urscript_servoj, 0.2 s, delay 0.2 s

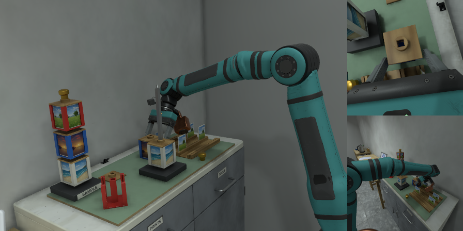R joints 29 12 96 36 79 74, 724 -228 75, 22 53 -82, 92 -39 0, 86. Camera 311 1012 520, 25 -93 -26, -97 -24 -6
servoj([0.5134, 0.2061, 1.6796, 0.6199, 1.3748, 1.2937])
rq_move(55)

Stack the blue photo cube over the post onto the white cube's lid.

servoj([0.5132, 0.2075, 1.6787, 0.6203, 1.3755, 1.2943])
rq_move(115)
